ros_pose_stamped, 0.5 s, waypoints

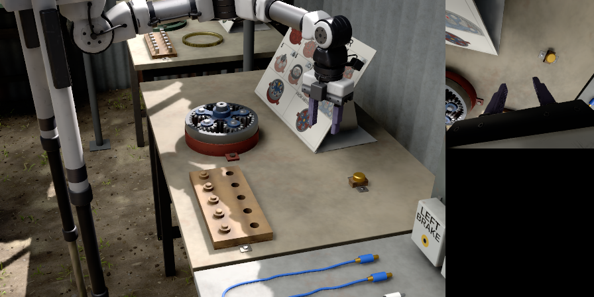R 650 -444 133, 0 0 -100, 28 -96 0, 53. Base. Camera -103 -1331 726, 41 76 -50, 88 -48 -1
pose: {position: {x: 0.6496, y: -0.4442, z: 0.1332}, orientation: {x: -0.990, y: -0.142, z: -0.002, w: 0.002}}
gripper: {position: 0.0532}
base: {forward: 0.0000, left: 0.0000, turn_left: 0.000}

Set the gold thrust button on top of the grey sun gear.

pose: {position: {x: 0.6915, y: -0.5338, z: 0.1017}, orientation: {x: -0.990, y: -0.142, z: -0.006, w: 0.000}}
base: {forward: 0.0000, left: 0.0001, turn_left: 0.000}
